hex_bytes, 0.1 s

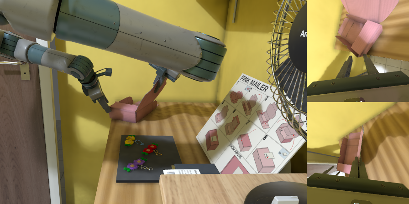R 22 267 1056, -25 80 55, 81 48 -33, 2. L -194 355 1057, 25 76 60, 38 50 -78, 44. Base. Camera 416, 1 30 96, 100 -5 0

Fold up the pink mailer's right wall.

800800800800800800FFF80A7FC8207147287FBA83800800800
